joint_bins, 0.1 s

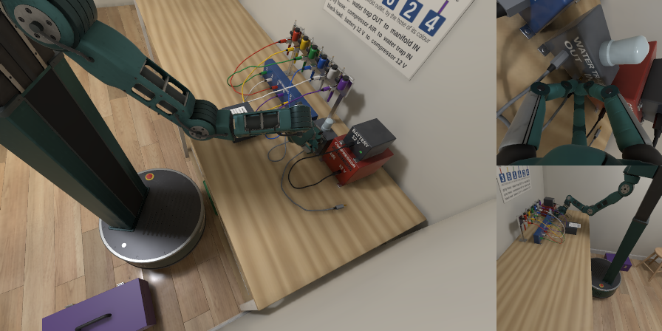R joints -3 38 68 33 -94 32, 694 115 813, 70 19 -69, 63 -63 45, 0, tips 0 -11 149, -1 0 145, -10 6 150. Torso joints 580. Base. Camera 441 -419 1432, 3 55 -84, 99 9 9

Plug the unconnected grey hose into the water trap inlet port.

128 130 124 128 130 127 71 128 128 128 128 128 128 128 128 128 128 128 128 128
